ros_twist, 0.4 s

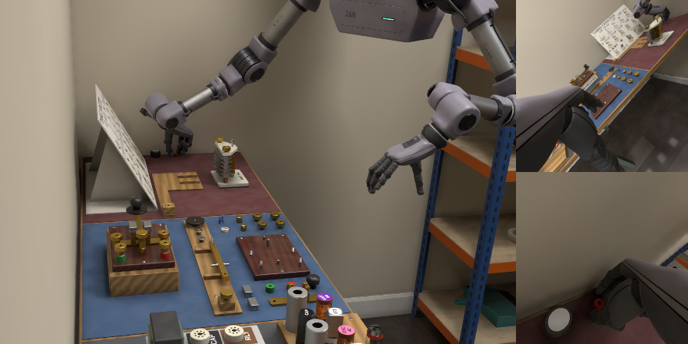R 235 -624 17, -5 -14 -99, -100 -2 5, 27, tips 15 26 125, 22 67 126, 5 68 126, -11 40 66, -27 38 59. L 369 289 188, 3 -4 -100, -64 77 -5, 96, tips 15 12 123, 26 -105 124, 5 -106 125, -16 -106 122, -40 -102 103. Base. Camera 1653 940 721, -72 -60 -34, -66 75 5

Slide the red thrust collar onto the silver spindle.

right_twist: {linear: {x: -0.001, y: -0.001, z: -0.006}, angular: {x: 0.00, y: 0.02, z: 0.00}}
right_gripper: {position: 0.012}
right_thumb: {thumb_x: 0.001, thumb_y: 0.003, thumb_z: -0.002}
right_index: {index_x: -0.001, index_y: -0.013, index_z: -0.002}
right_middle: {middle_x: 0.000, middle_y: -0.006, middle_z: -0.002}
right_ring: {ring_x: 0.000, ring_y: 0.000, ring_z: 0.000}
right_little: {little_x: 0.000, little_y: 0.000, little_z: 0.000}
left_twist: {linear: {x: 0.000, y: 0.000, z: 0.000}, angular: {x: 0.00, y: 0.00, z: 0.00}}
left_gripper: {position: 0.096}
left_thumb: {thumb_x: 0.000, thumb_y: 0.000, thumb_z: 0.000}
left_index: {index_x: 0.000, index_y: 0.000, index_z: 0.000}
left_middle: {middle_x: 0.000, middle_y: 0.000, middle_z: 0.000}
left_ring: {ring_x: 0.000, ring_y: 0.000, ring_z: 0.000}
left_little: {little_x: 0.000, little_y: 0.000, little_z: 0.000}
cmd_vel: {linear: {x: 0.000, y: 0.000}, angular: {z: 0.000}}
